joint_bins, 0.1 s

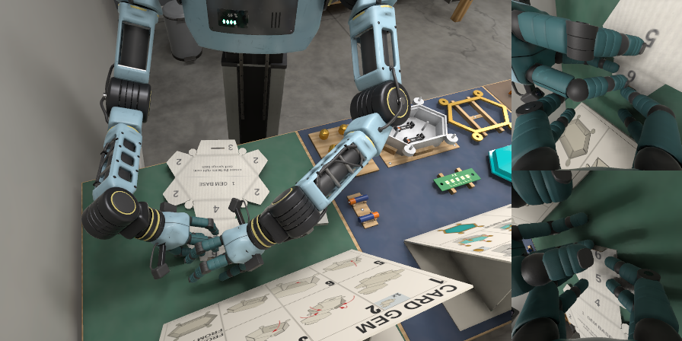R joints 41 10 -20 64 59 -96 104, 540 -74 26, -11 60 -79, 6 -79 -61, 23, tips 19 -20 131, 19 19 131, -19 21 131, -19 -20 131. L joints 54 14 -61 65 79 -48 -37, 601 -60 47, 27 -71 -65, -27 60 -76, 64, tips 18 40 131, 19 -40 131, -19 -40 131, -19 40 131. Torso joints 731. Base. Camera 778 33 654, -57 -1 -82, -4 100 2

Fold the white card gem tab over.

128 128 128 128 128 128 128 80 128 128 128 128 128 128 128 128 128 128 128 128 127 130 127 132 124 130 136 147 128 129 128 128 128 128 128 128 128 128 128 128 128 128 128 128
